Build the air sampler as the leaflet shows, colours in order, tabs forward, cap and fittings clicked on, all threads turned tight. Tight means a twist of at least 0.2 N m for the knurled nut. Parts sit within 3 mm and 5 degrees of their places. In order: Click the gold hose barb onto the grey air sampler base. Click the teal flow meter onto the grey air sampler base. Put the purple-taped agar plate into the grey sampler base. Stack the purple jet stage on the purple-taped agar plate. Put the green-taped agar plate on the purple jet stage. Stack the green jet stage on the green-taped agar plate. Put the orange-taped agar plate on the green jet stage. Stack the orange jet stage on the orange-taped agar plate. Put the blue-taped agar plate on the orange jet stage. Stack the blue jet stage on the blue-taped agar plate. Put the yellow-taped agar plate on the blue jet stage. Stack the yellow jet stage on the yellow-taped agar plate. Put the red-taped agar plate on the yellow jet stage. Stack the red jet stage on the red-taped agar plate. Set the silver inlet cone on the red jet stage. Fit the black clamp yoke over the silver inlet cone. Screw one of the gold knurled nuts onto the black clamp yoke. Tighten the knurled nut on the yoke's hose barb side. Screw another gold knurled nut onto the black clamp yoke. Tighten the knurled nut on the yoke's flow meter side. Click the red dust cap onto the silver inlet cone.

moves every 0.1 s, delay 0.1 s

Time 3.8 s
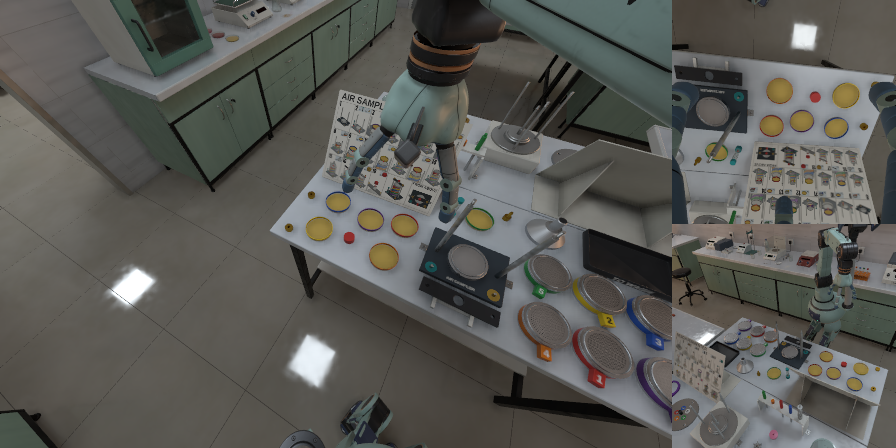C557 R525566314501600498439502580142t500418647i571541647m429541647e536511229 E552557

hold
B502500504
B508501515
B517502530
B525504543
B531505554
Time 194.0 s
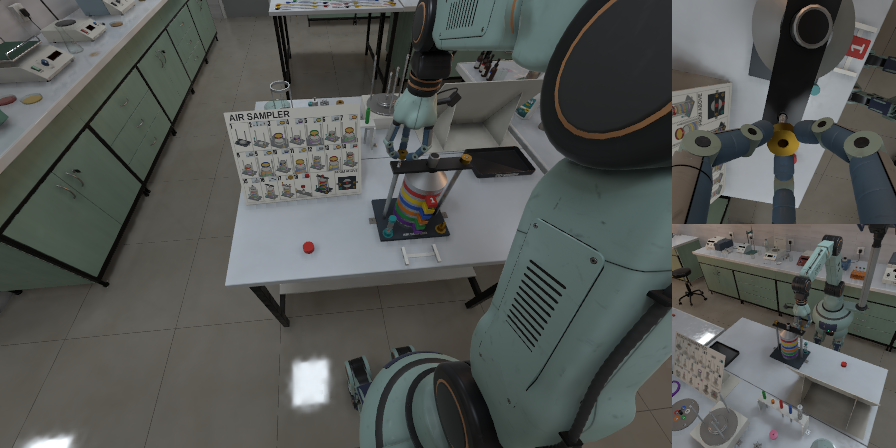C556 R541597368500600500482500402020t500482646i515509646m484509646e546513284 E488556

R500511500
R500509500
R500505500
hold
hold
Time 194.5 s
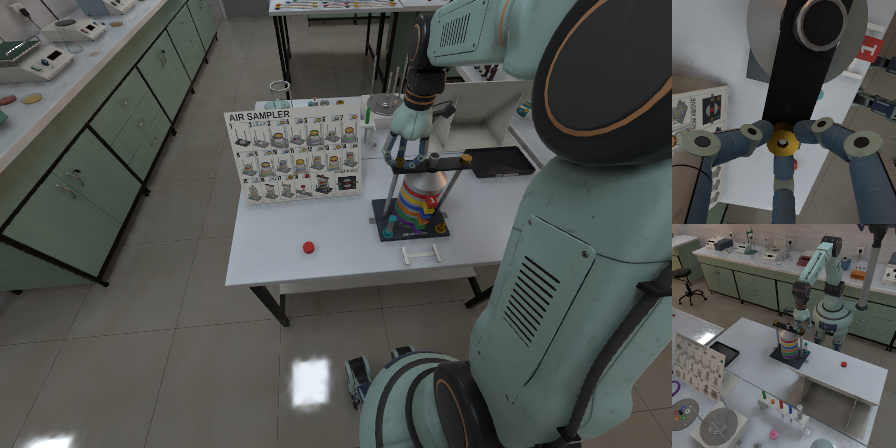C556 R541603368500600500482500402020t500482646i515508645m484509646e546513286 E488556

R500501501500523500500t500517492i484488490m517488489
R500501501500546500500i483488489m518487488
R500501500500554500500
R500500500499554501500
R500500501499554501500
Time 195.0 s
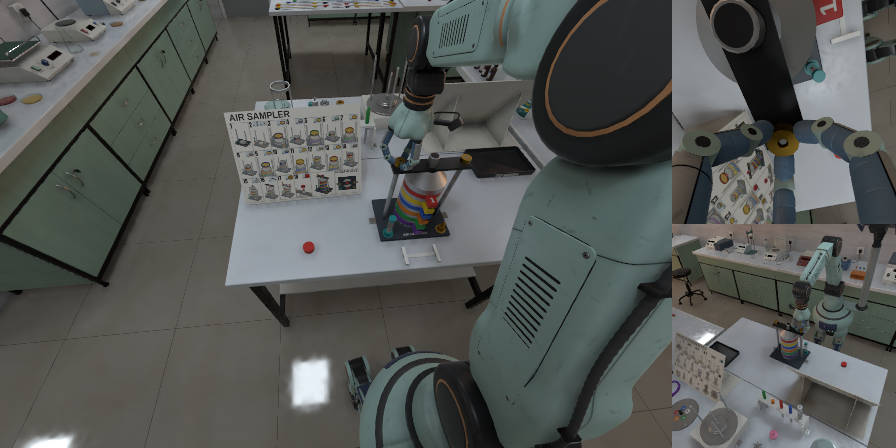C556 R541603368500600501433501425020t500482646i515508645m485509646e546513285 E488556

R500500501500555500500
R500500500500554500500
R500500500500554501500
R500500501499554501500
R500500501499555501500
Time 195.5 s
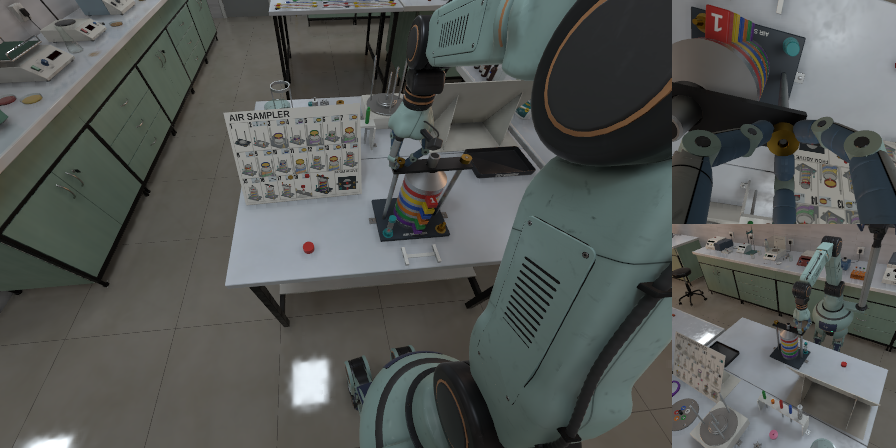C556 R540603369500600500404500529020t500482646i516508645m485509646e546513285 E488556

R500500501500555501500
R500500500500555500500m516486488
R500500500500554500500
R500500500500554501500
R501500500500554501500
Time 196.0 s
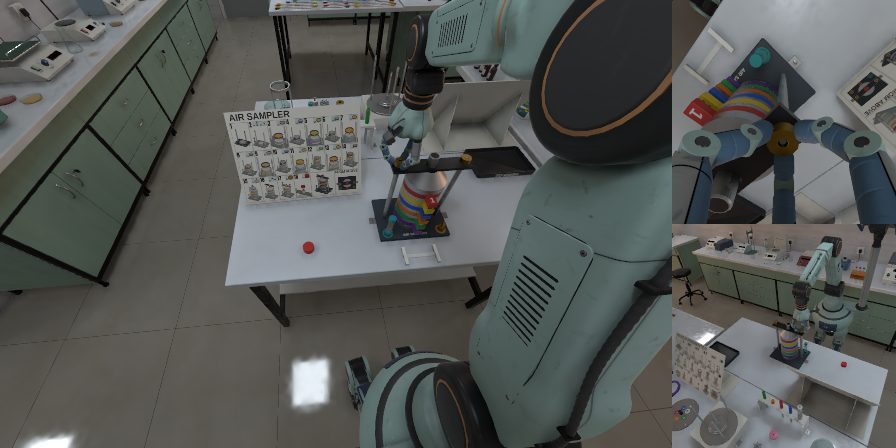C556 R540603369500600500476500597020t500482646i516508645m485509645e546513286 E488556

R501500500500554501500
R500500500500554501500
R500500500500554500500
R500500500500555500500
R500500500500555501500
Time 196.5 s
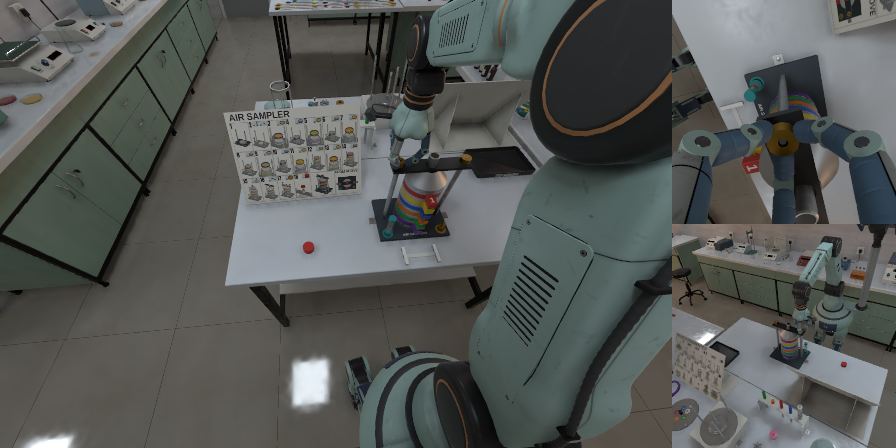C556 R541603369500600500571500570020t500482646i516508645m485509645e546513286 E488556

R500500500500554501500
R500500500500554500500
R500500500500554500500
R500500500500554500500
R500499500500554501500
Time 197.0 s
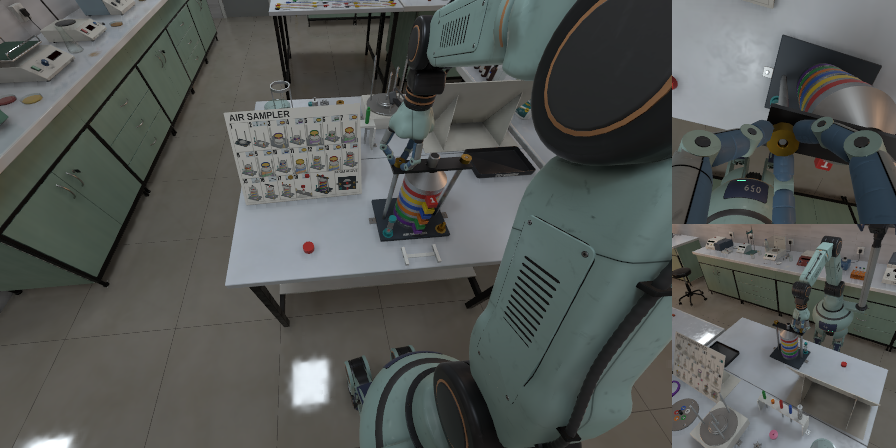C556 R541603369500600500597500474020t500482646i516508645m485509645e546513286 E488556

R500499500500554501500
R500500500499554500500t500518491i483488490m516486489
R500500501499551500500t500514494i487491493m513489493
R500499501499532500500t500505498i495497498m504496498
R500498500500509500500t500499500i501500500m499500500
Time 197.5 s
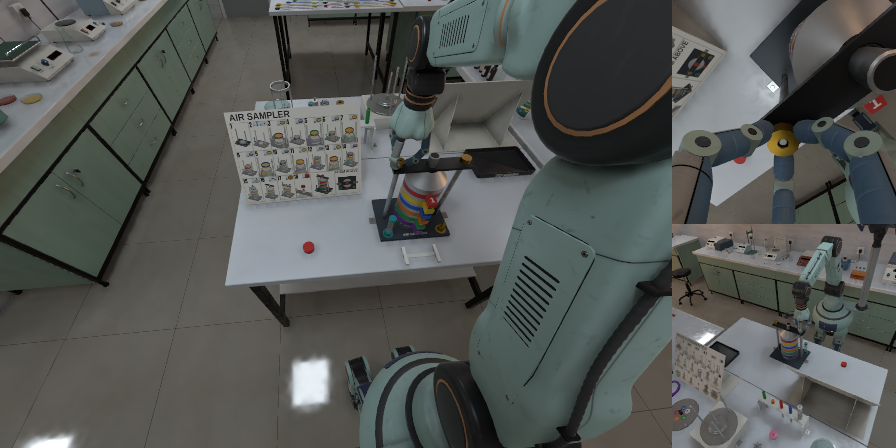C556 R541603369500600500534500406020t500482646i516509646m484509646e546513286 E488556

R500499500500491500500t500497500i503501500m498501500
R500499500500478500500t500495500i504502500m496502500
R500500500500463500500t500491500i508504500m492505500
R500500500500451500500m493504500
R500500500501446500500t500495500i505503500
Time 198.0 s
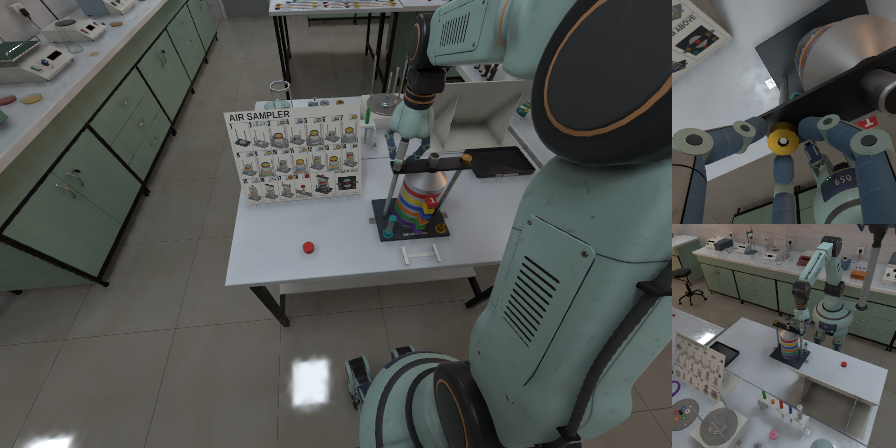C556 R541603369500600500559500420031t500476647i520511646m480511646e546513286 E488556

R500500500501445500500t500499500m498501500
R500500500500446499500
R500500500500445499500
R500501500500445500500
R500501500500445500500
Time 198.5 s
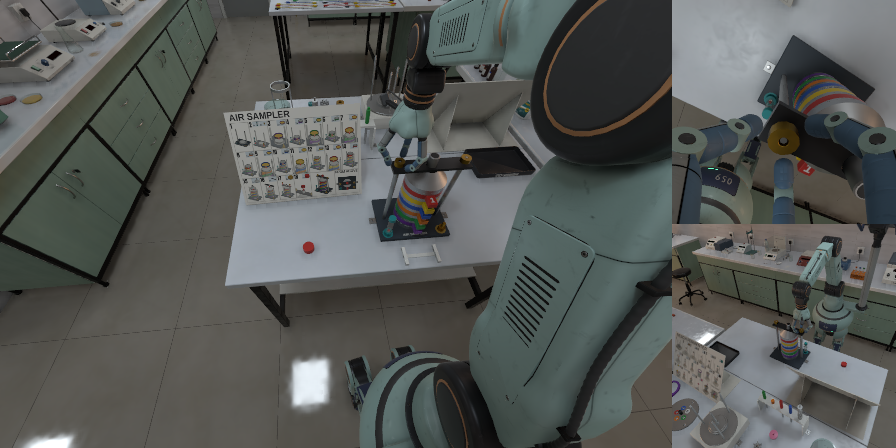C556 R541603368500600500598500521041t500471647i525514646m475514646e546513286 E488556

R500500500501446500500
R500500500501446500500
R500500500500446499500
R500500501500446499500
R500500501500445500500
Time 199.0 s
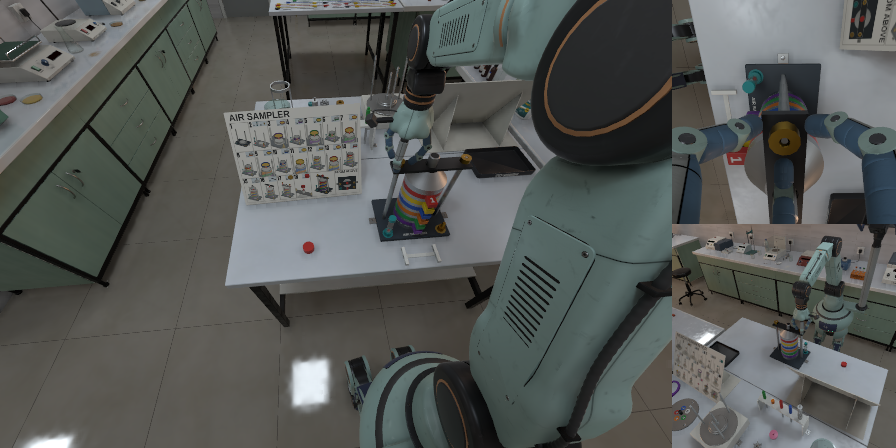C556 R541603369500600500533500595041t500471647i525514646m475514646e546513286 E488556

R500500500500445500500
R500500500500445500500
R500500500501445499500
R500500500501446499500
R500500500500446500500
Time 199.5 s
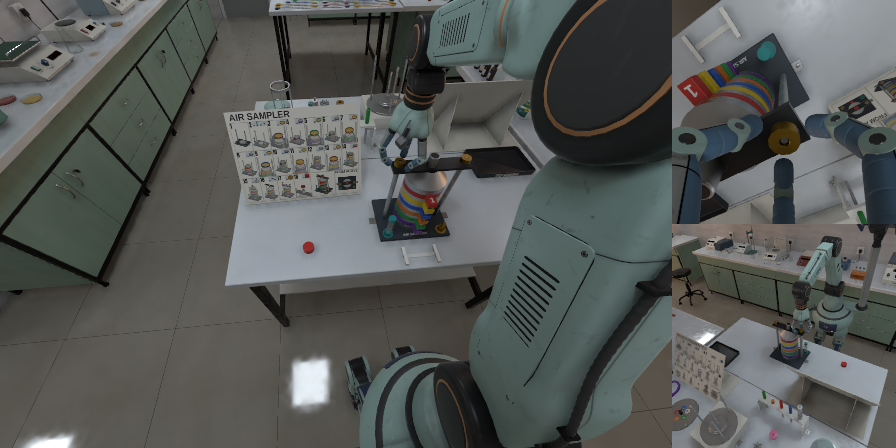C556 R541603369500600500434500575041t500471647i525514646m475514646e546513286 E488556

R500500500500446500500
R500500500500445499500
R500500500501445499500
R500500500501446500500
R500500500500446500500
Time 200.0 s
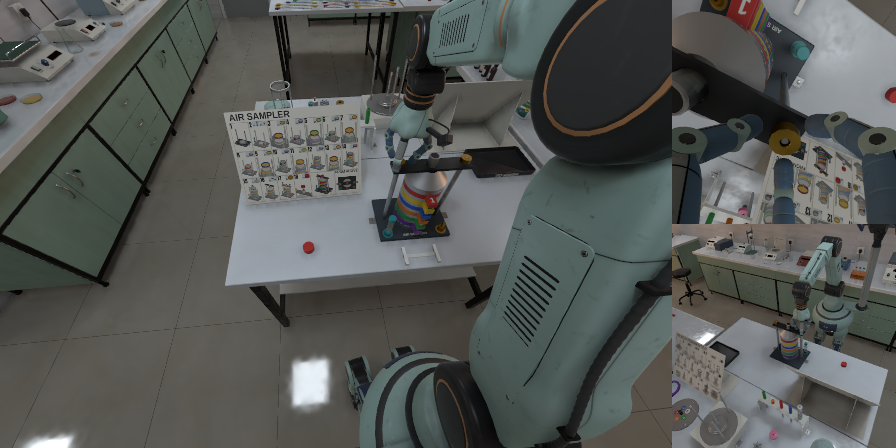C556 R541603369500600500402500482041t500471647i525514646m475514646e546513286 E488556

R500500500500446499500t500505500i496498500m504498500
R500501500501445499500
R500500500501447500500t500505500
R500500500500458500500t500505500i496498500m504498500
R500500500500471499500t500505500m504498500
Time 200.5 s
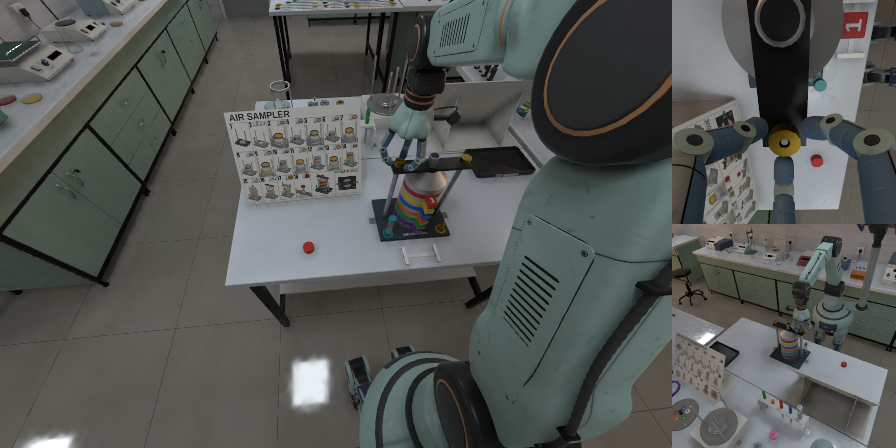C556 R541603369500600500463500407032t500477647i521512646m479512646e546513286 E488556

R500500500500485500500t500505500i497498500
R500500500500495500500t500505500i496498500m504498500
Rt500500499m504498500
Rt500500499i496498500m501499500
R500500499500504500500t500504498i497498498m503498498
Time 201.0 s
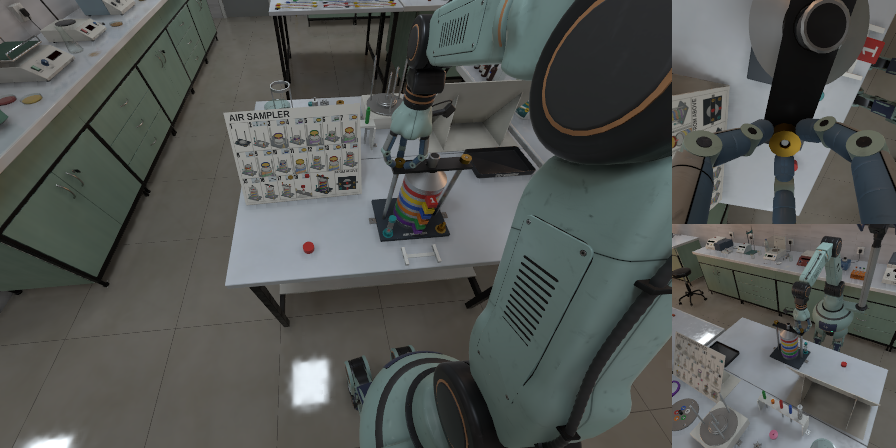C556 R541603369500600500482500402024t500481647i517510646m483510647e546513286 E488556

R500500500500523500500t500513495i489494494m512493493
R500500500500544500500t500519492i481490489m520489488
R500500500500552501500t500516493i483492491m517489490
R499500500500554501500t500516493i480491489m519487489
R499500500499554500500t500517491i478490487m521485487
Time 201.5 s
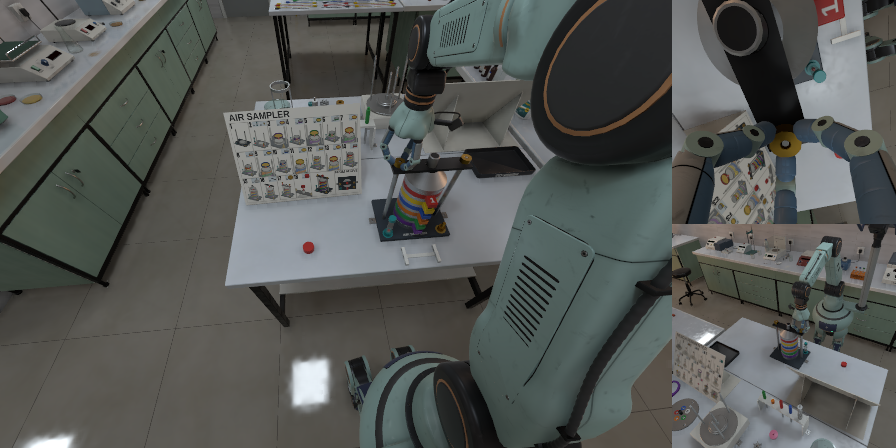C556 R541603369500600500426500433020t500484646i516508646m484511646e546513286 E488556

R499500500499555500500t500518491i477489486m521484486
R499500500500555501500t500518490i477490486
R499500500500554501500
R499500501500554500500
R499500501500554500500
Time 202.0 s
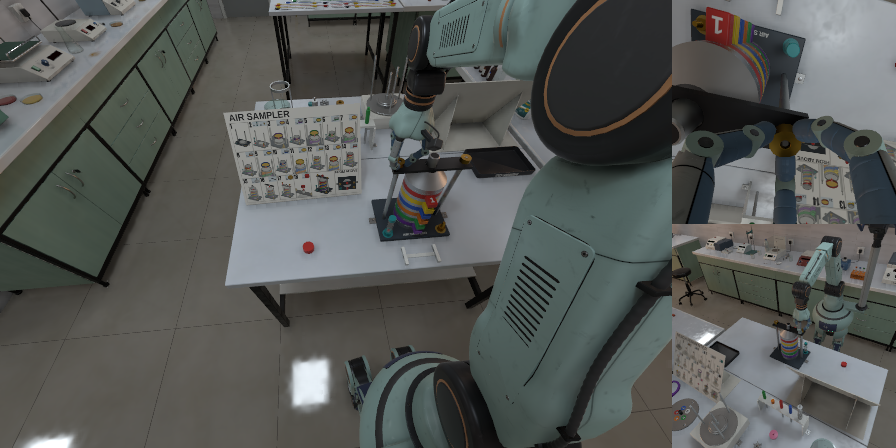C556 R541603369500600500405500530019t500484646i516508645m485510646e546513286 E488556

R499500501500554501500
R500500502500554501500
R500500502500555501500
R500500502500554501500i476491486m521484486
R500500502500554501500
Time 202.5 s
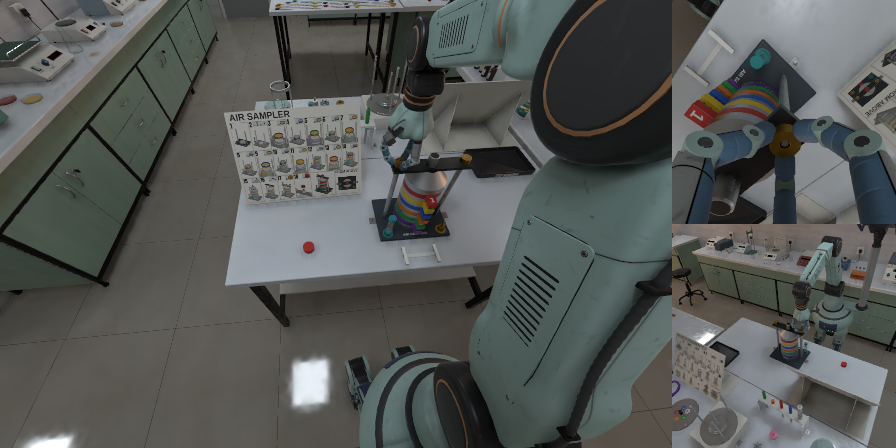C556 R541603368500600500477500597019t500484646i516508645m485510646e546513286 E488556

R500500502500554500500
R501500501500554500500
R501500501500554501500
R501500501500555501500
R502499501500555500500i477492487m521484486
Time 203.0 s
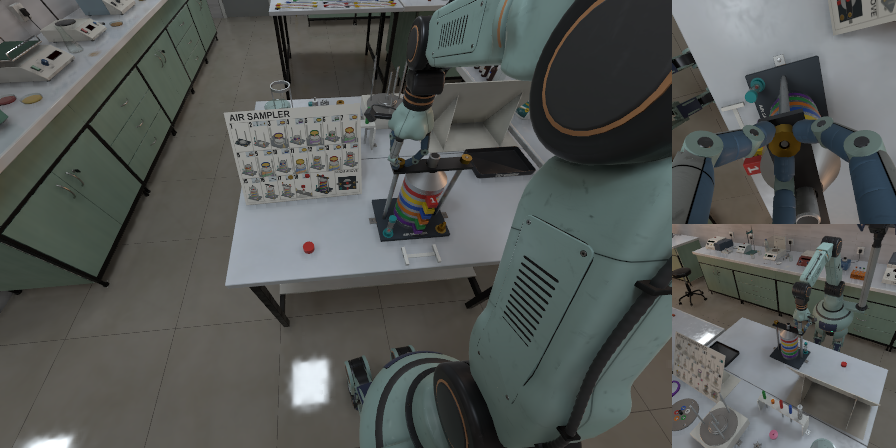C556 R540603369500600500572500570019t500483646i516508645m484510646e546513286 E488556

R502500501500554500500
R501500500500553500500
R501500500500554500500
R501500500500555500500
R501500499500554500500
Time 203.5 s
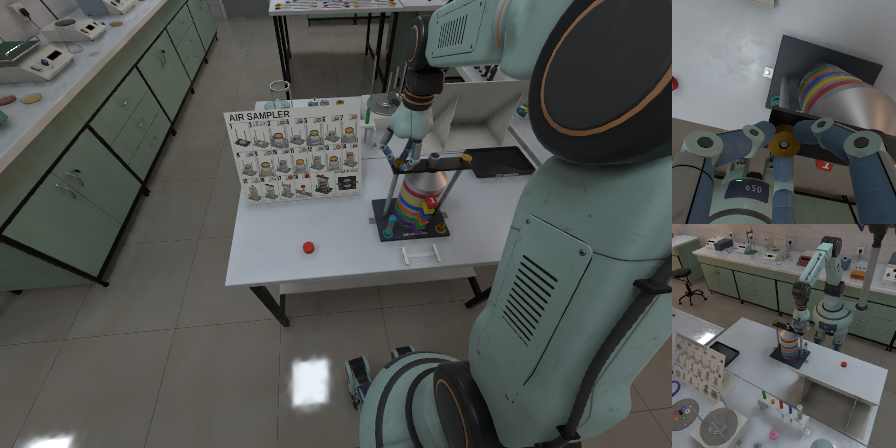C556 R540603369500600500597500474019t500483646i515508645m483509646e546513286 E488556

R501500499500554501500
R501500499500555501500
R500499499500550500500t500514493i482493491m517488490
R500499499499531500500t500505498i494498497m506496497
R500499499500509500500t500499500i501501500m499500500
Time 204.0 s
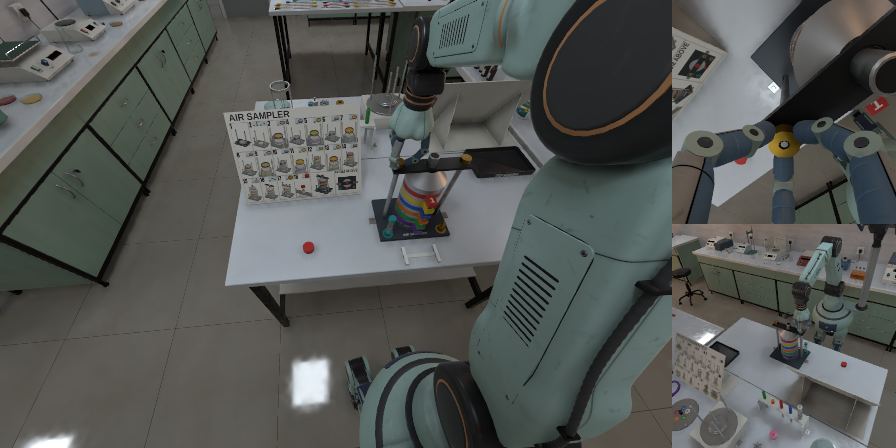C556 R541603369500600500534500406020t500483646i515509646m483509646e546513286 E488556

R500499499500491500500t500497500i503502500m497501500
R500499499500477499500t500495500i504503500m496502500
R500499500500463499500t500490499i508505500m492505500
R499500500500451500500t500490499m494504500
R500500500500447500500t500494500i505503501m496503500
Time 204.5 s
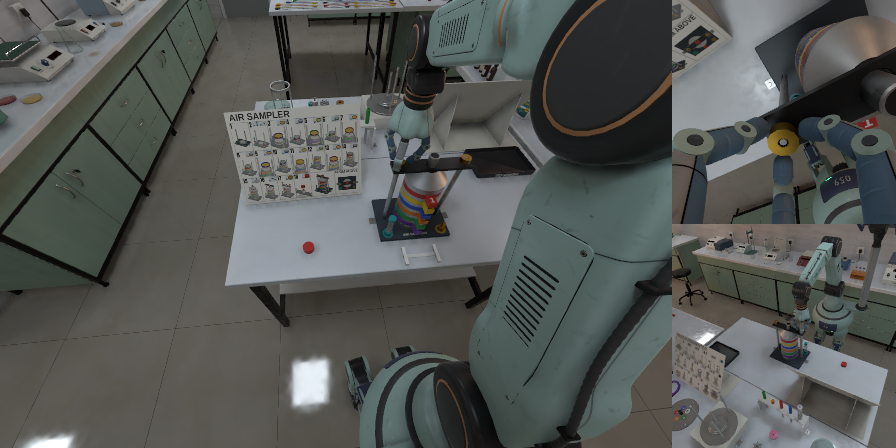C556 R541603369500600500567500426034t500475646i521512646m477512646e546513286 E488556

R500500500501445500500
R500500500501445500500t500501501
R500500500500445499500
R500500500500445499500
R500500500500446500500
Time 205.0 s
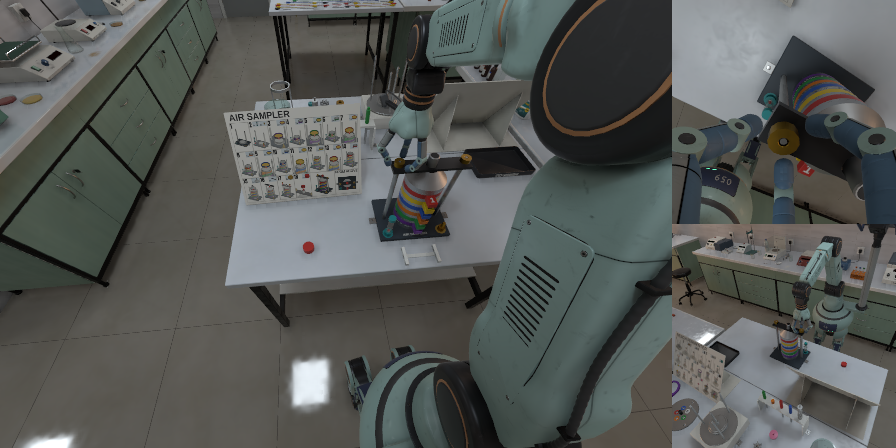C556 R541603369500600500598500520041t500471647i525514647m475514646e546513286 E488556

R500500500500445500500
R500500500500445500500
R500501500500445500500
R500501500501446500500
R500500500501446500500
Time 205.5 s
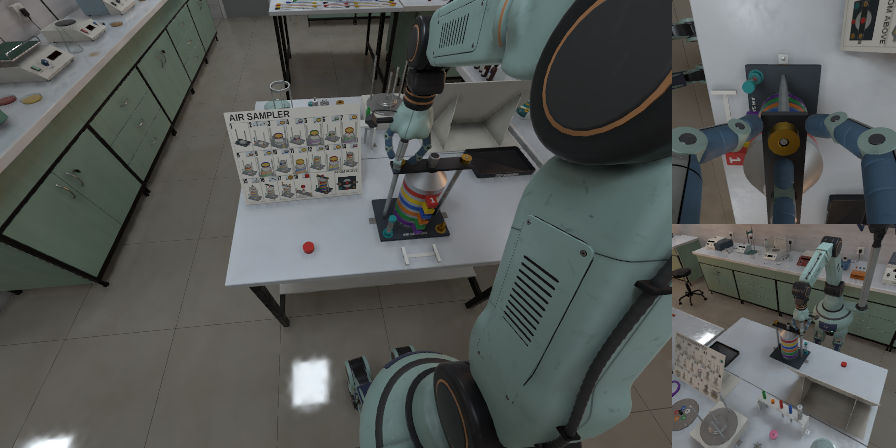C556 R541603369500600500532500595041t500472647i525514647m475514646e546513286 E488556

R500499500500446499500
R500500501500445499500
R500501501500446500500
R500500500500446500500
R500500499501445499500
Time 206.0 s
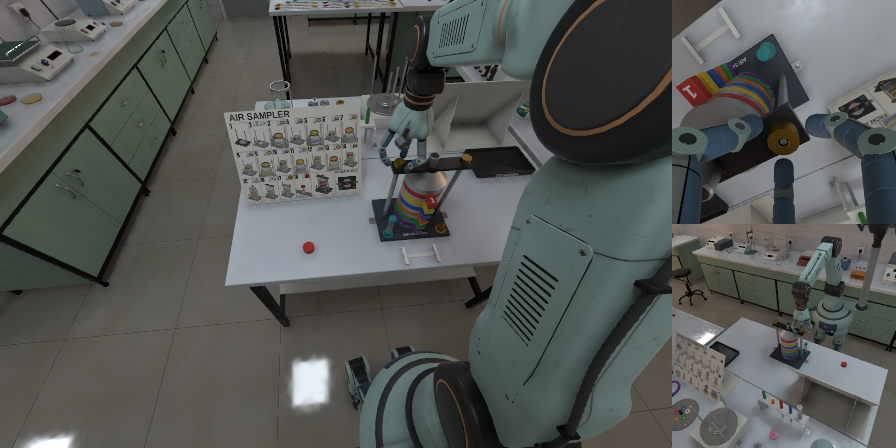C556 R541603369500600500435500576041t500472647i525514647m475514646e546513286 E488556

R500500500501445499500
R500500500500446500500
R500500500500445500500
R500500500501446499500
R500500500501446499500
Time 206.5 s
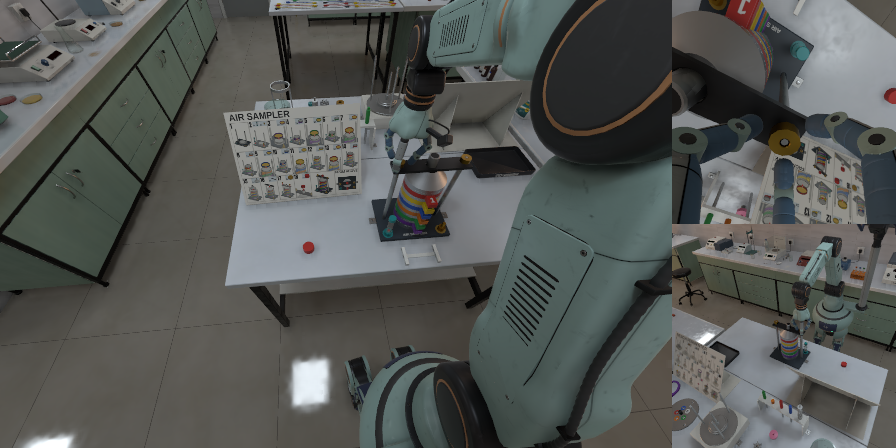C556 R541603369500600500402500481041t500472647i525514647m475514646e546513286 E488556

R500500500500446499500t500506500i496497500m504498500
R500500500500446500500
R500500500500448500500t500506500i495497500
R500500500500457500500t500506500i495498500m504498500
R500500500501471500500t500506500i495498500m504498500
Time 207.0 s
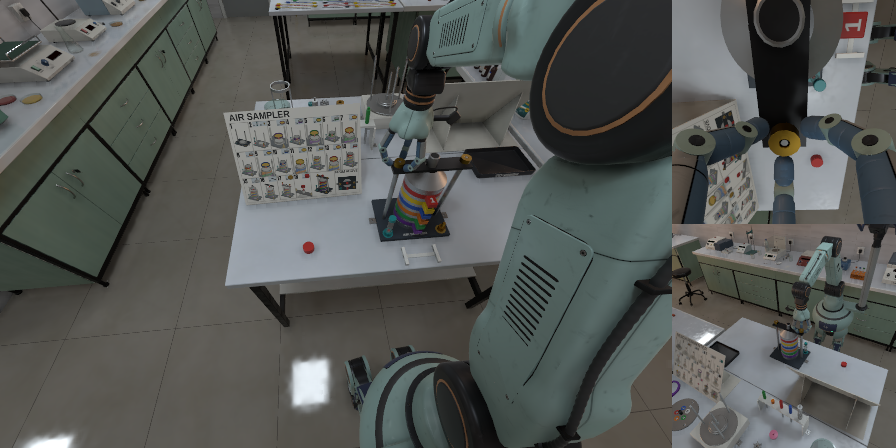C556 R541603369500600500463500407031t500478647i521512647m479512646e546513286 E488556

R500500500501485500500t500506500i495498500
Rt500501500i495497500m504498501
Rt500500499i495497500m504498500
Rt500502499i499499499m500499500
R500501500500504500500t500511495i490494494m508495495
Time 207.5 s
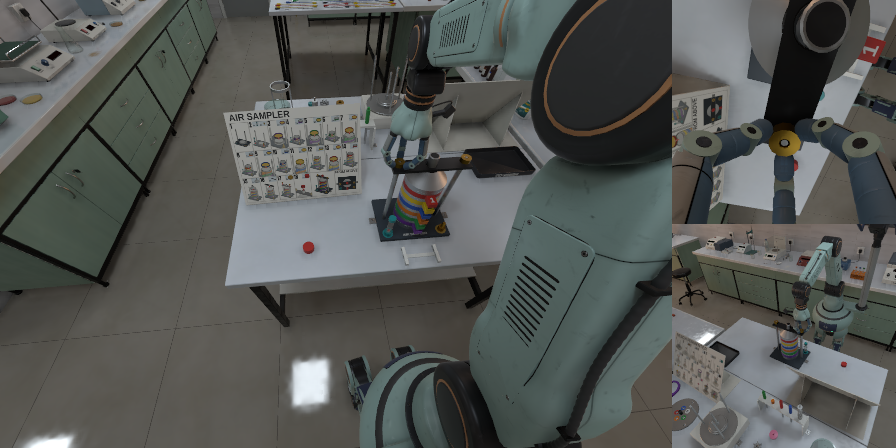C556 R541603369500600500482500402023t500480647i516509648m482510647e546513286 E488556

R500501500500523500500t500518492i482490489m517490490
R500500500499543500500t500522489i475486484m523487485
R500500500499553500500
R500500500500555500500
R499499499500555501500
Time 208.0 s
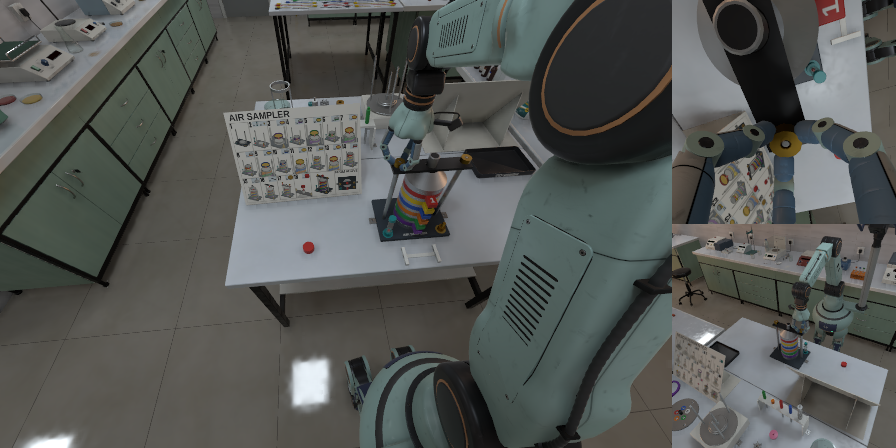C556 R541603369500600500426500433019t500484646i516509646m484509646e546513286 E488556

R499499499500554501500i476485484
R499500500499554501500
R499500500499554501500
R499499500500555500500
R499499501500554500500
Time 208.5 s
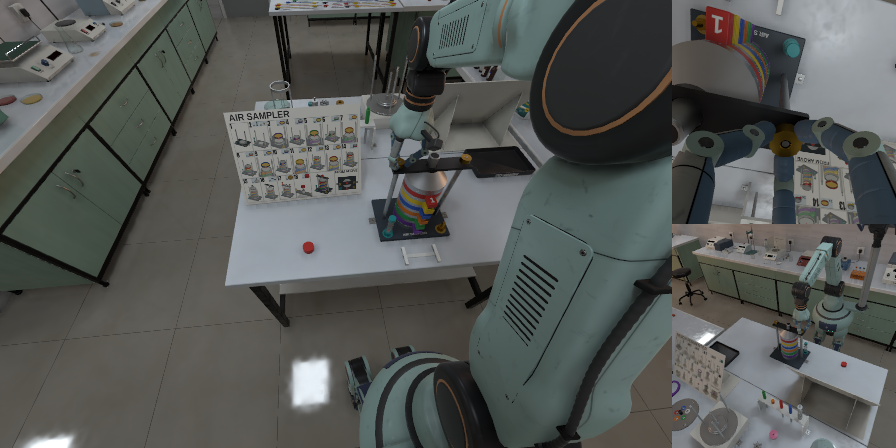C556 R541603369500600500405500530019t500484646i516509646m484509645e546513286 E488556

R499500501500554501500
R499500501500554501500
R499499501500554501500
R499500501500554500500
R500500501500555500500
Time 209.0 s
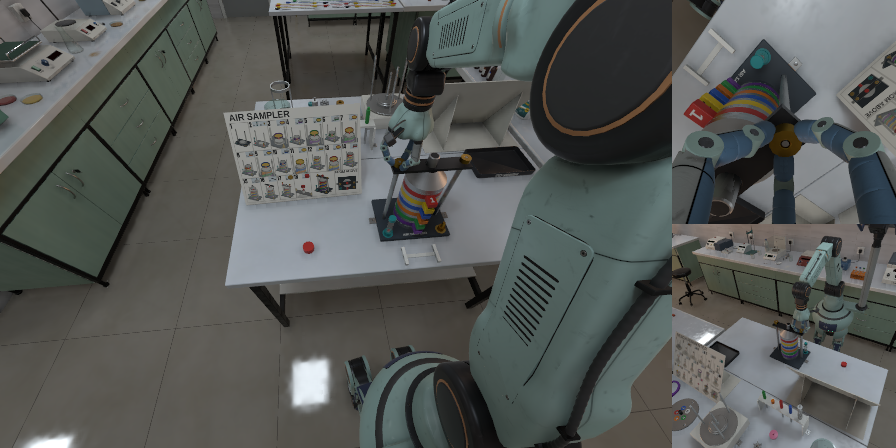C556 R541603368500600500476500597019t500483646i516509646m484509645e546513286 E488556

R500499502500554501500
R500499502500554501500
R500500502500555500500
R501500501500554500500m522489487
R501499501500555500500
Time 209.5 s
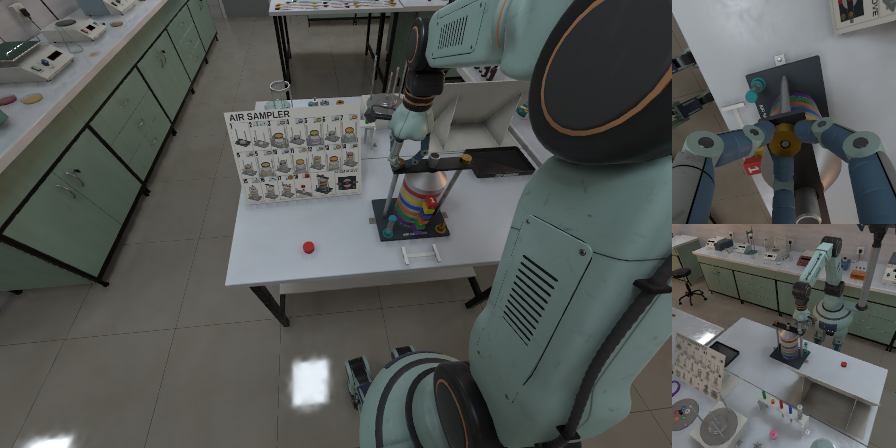C556 R540604369500600500572500570019t500483646i516509646m484509645e546514286 E488556

R501499501500554500500
R501500501500554500500
R501500501500554500500
R502499501500554500500
R502500501500555500500
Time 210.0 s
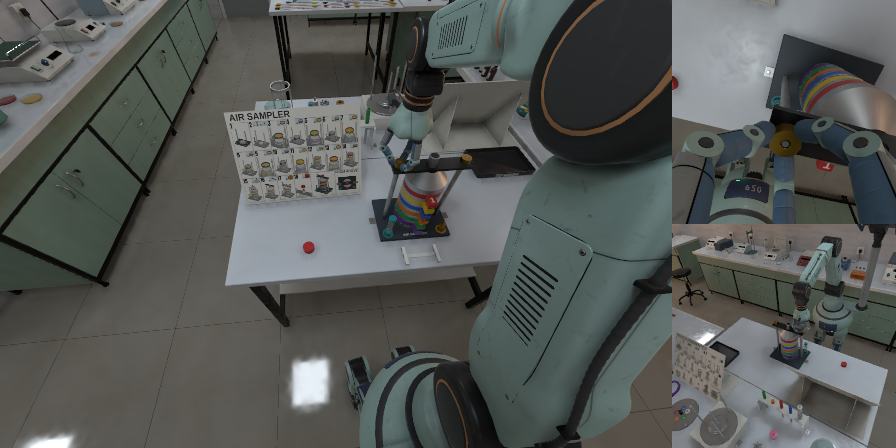C556 R540604369500600500597500474019t500483646i516509646m484509645e546513286 E488556

R501500500500555500500
R501499500500554500500
R501499500500550500500t500515493i481489489m516491491
R501499499500531500500t500505498i493496497m506497498
R501498499t500499500i501500500m499500500
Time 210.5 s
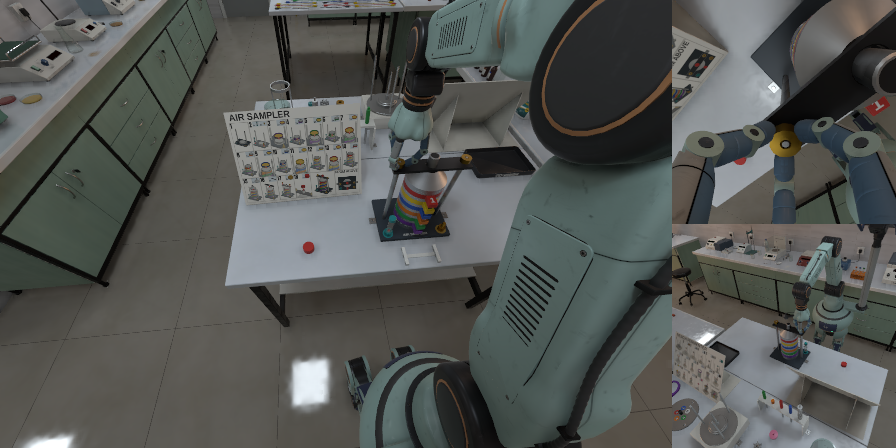C556 R541604369500600500534500406020t500483647i516509646m484509646e546513286 E488556

R501499500500491500500t500497500i503502500m497502500
R501499500500477500500t500496499i504503499m496503499
R500499500500463500500t500489499i509505500m491506500
R500500500500452500500t500491500i507504500m491506500
R500501500500446499500t500494500m496502501
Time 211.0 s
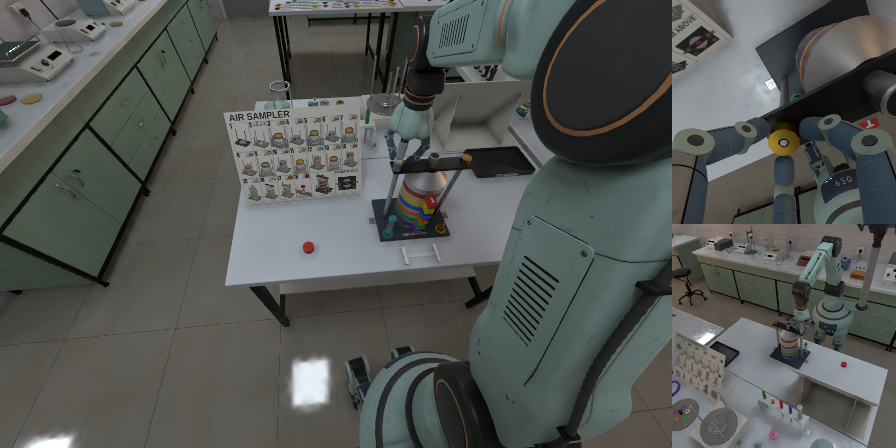C556 R541603369500600500567500426035t500475646i522513646m477513646e546513286 E488556

R500500500500445499500i501501500
R500500500500445500500
R500500500500446500500
R500500500501445500500
R500500500501445500500
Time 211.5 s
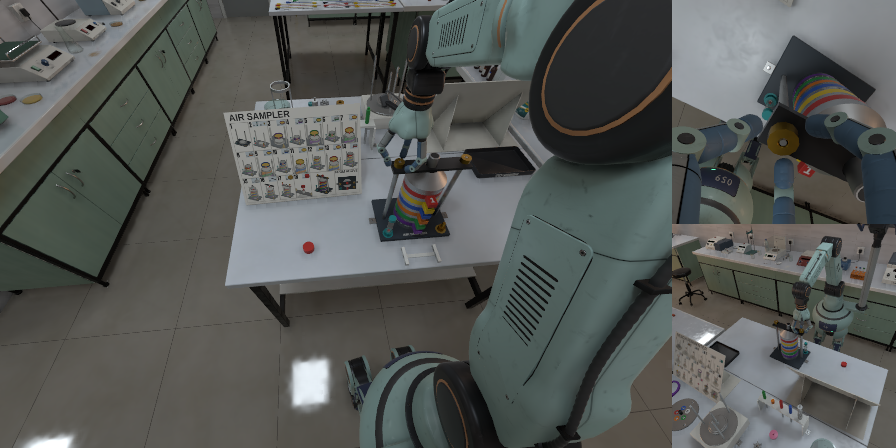C556 R541603369500600500598500521041t500471646i525514647m475514647e546513286 E488556

R500500500500446500500
R500500500500445499500
R500501500500445499500
R500500500500446500500
R500500500500446500500
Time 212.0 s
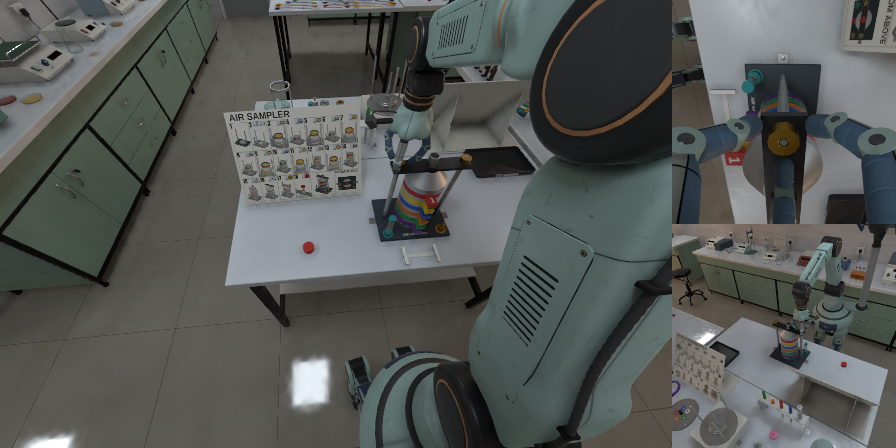C556 R541603369500600500532500595041t500471646i525514647m475514647e546513286 E488556

R500500500500445500500
R500500500501446500500
R500500500501446499500
R500500500500446499500
R500500500500446499500
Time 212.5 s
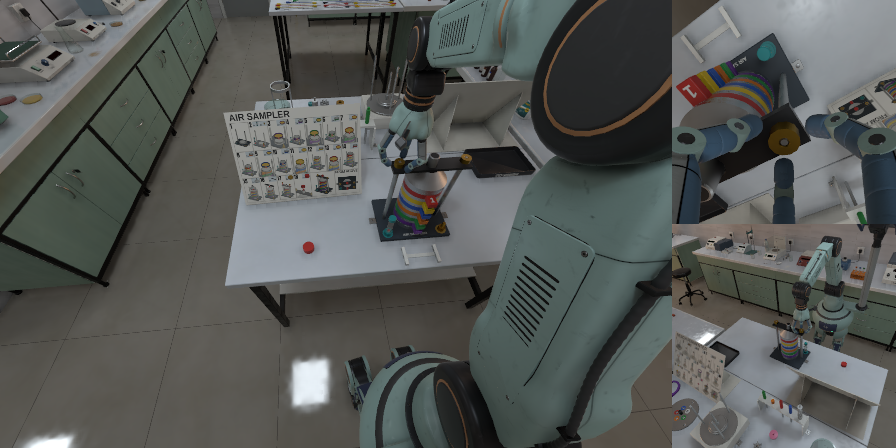C556 R541603369500600500435500576041t500471646i525514647m475514647e546513286 E488556

R500500500500446500500
R500500500500445500500
R500500500501445500500
R500500500501445499500
R500500500500446499500
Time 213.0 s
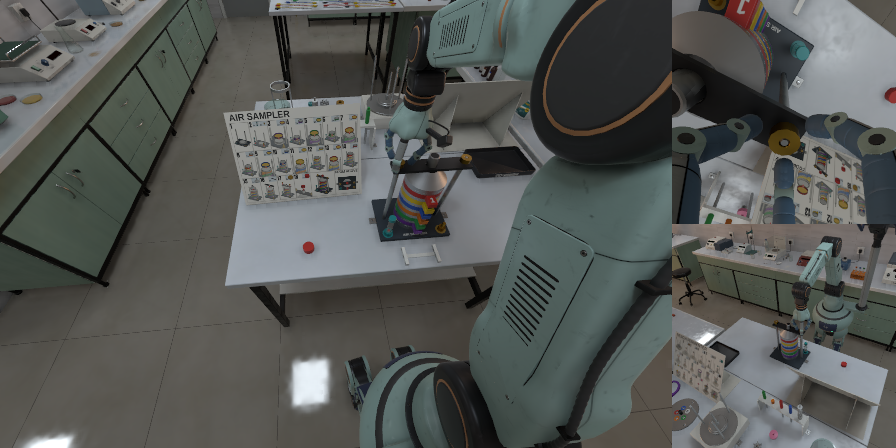C556 R541603369500600500402500481041t500471646i525514647m475514647e546513286 E488556

R500501500500446499500t500505500i496497500m504498500
R500501500501446500500
R500500500501447500500i496497500m504498500
R500499500500458500500t500505500i496498500m504497500
R500500500500471500500i496498500m504497500
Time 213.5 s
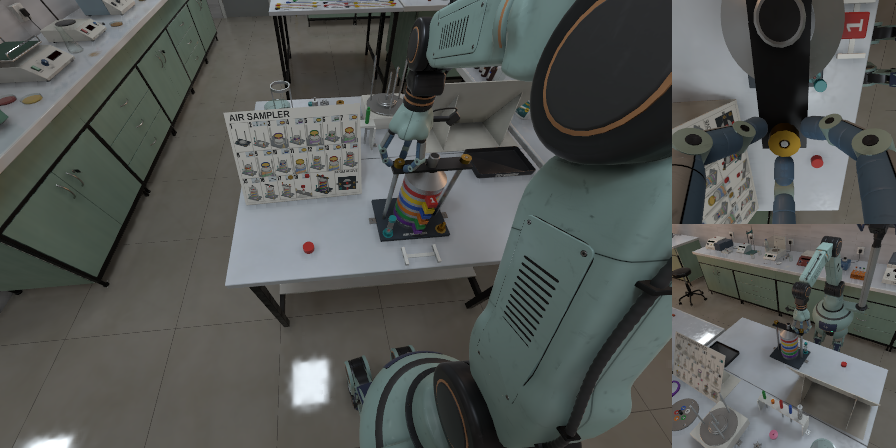C556 R541604369500600500456500410033t500476646i521512647m479513647e546513286 E488556

R500500500500485500500t500504500i496498500m504497500
R500500500500495500500t500505500i496498500m505498500
Ri496498500m505498500
Rt500501500i499499500m501500500
R500500500500504500500t500507497i490494495m510494495
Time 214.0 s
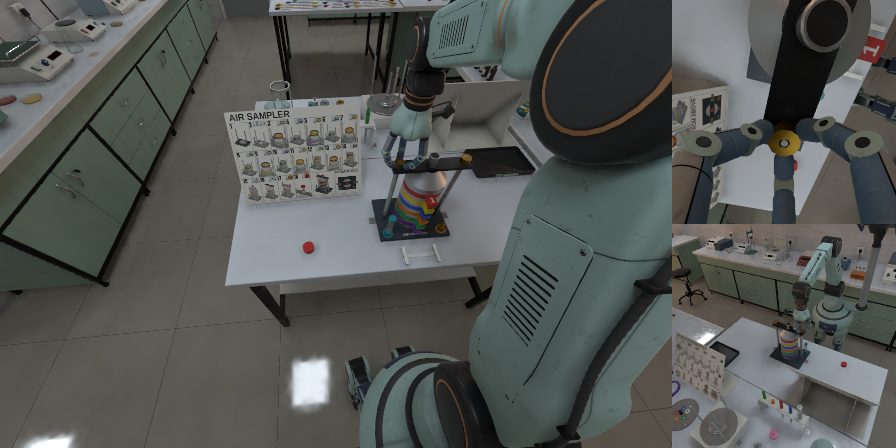C556 R541603369500600500482500402023t500481647i517510647m483510648e546513286 E488556

R500500500500520500500t500514492i480489488m520488488
R500500500500536500500t500521488i473485481m527484481
R500500500500544500500i474486482
R500500500500546500500i475486483
R500499500499546500500m524483483
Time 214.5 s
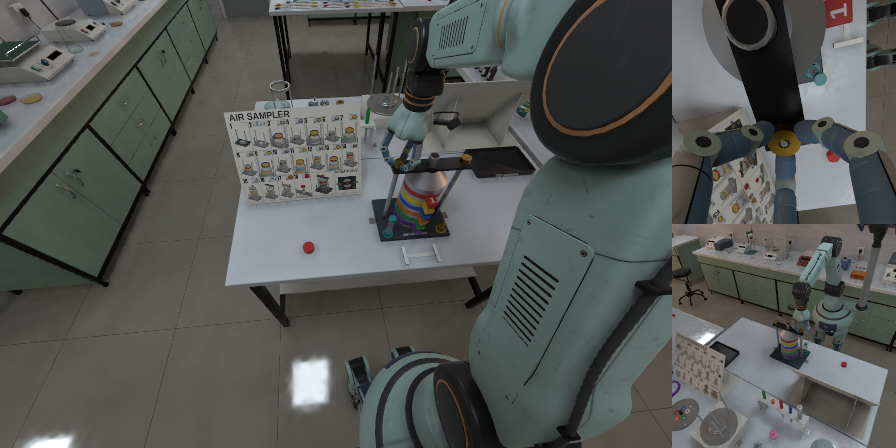C556 R541604369500600500433500426019t500483646i516509646m485510646e546513286 E488556

R500499500499545501500m523483483
R500499500500543501500
R500499500500539500500
R500499500500535500500
R500499500500532500500
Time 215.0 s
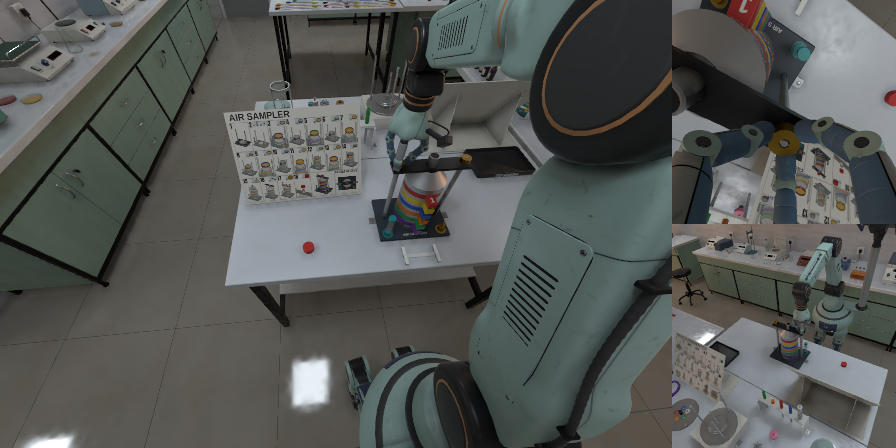C556 R541604369500600500400500496019t500483646i516509646m485510646e546513286 E488556

R500499500500530500500
R500499500500529501500
R500499500500530501500i474487483m522482483
R500499500499530500500
R500499500499530500500
